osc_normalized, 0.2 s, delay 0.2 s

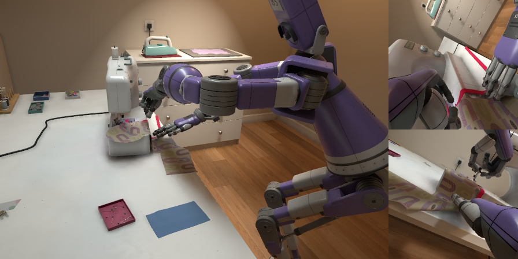R 545 139 725, 17 25 -96, 78 56 28, 28, tips 56 104 74, 26 141 101, 5 153 102, -17 145 98. L 649 224 858, 36 30 -88, -65 76 0, 3, tips 18 -34 107, 18 -60 108, 6 -43 74, -10 -40 66. Camera 90 1083 1277, 34 -84 -42, -92 -40 4

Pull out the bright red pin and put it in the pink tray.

[0.006, -0.002, -0.074, 0.000, 0.000, 0.000, 0.40, 0.000, 0.000, 0.000, 0.000, 0.000, 0.000, 0.000, 0.000, 0.000, 0.000, 0.000, 0.000, 0.089, -0.002, -0.055, -0.007, 0.008, -0.009, 0.95, 0.000, 0.000, 0.000, 0.000, 0.000, 0.000, 0.000, 0.000, 0.000, 0.000, 0.000, 0.000]
